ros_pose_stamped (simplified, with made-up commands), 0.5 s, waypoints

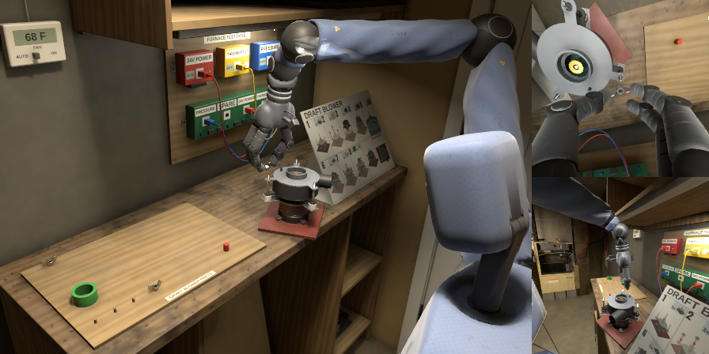R 683 -268 186, 17 1 -99, 26 96 5, 26, tips 0 -26 176, 15 25 178, -15 21 177. Base. Camera -30 583 654, 58 -70 -42, -75 -65 4
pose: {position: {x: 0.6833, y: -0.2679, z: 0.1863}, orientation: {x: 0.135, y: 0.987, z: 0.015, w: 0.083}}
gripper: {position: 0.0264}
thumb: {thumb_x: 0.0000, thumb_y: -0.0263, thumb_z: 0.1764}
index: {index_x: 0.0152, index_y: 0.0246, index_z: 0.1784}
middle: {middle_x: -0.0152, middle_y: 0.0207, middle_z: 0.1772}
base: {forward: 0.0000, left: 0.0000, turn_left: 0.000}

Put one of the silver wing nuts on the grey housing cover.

pose: {position: {x: 0.6716, y: -0.2649, z: 0.1775}, orientation: {x: 0.131, y: 0.988, z: 0.016, w: 0.083}}
gripper: {position: 0.0110}
thumb: {thumb_x: 0.0000, thumb_y: -0.0208, thumb_z: 0.1744}
index: {index_x: 0.0152, index_y: 0.0171, index_z: 0.1764}
middle: {middle_x: -0.0152, middle_y: 0.0196, middle_z: 0.1773}
base: {forward: -0.0001, left: -0.0001, turn_left: 0.000}
